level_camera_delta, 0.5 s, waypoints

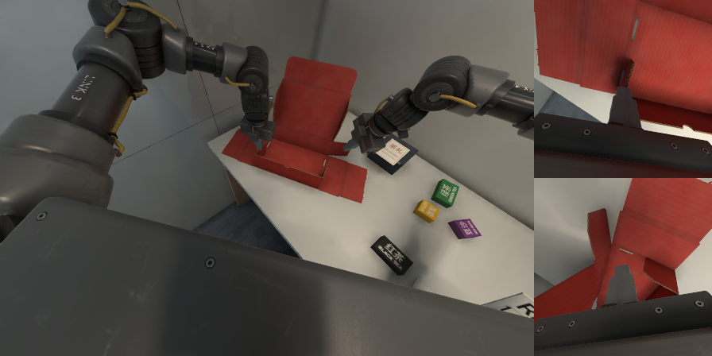R 282 478 410, -22 94 25, 12 28 -95, 0. L -28 518 451, 2 100 5, 93 0 -38, 0. Base. Camera 605, 0 86 51, 100 0 0

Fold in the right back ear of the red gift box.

R519527621499549525500 L500512503501500500500 B500500500
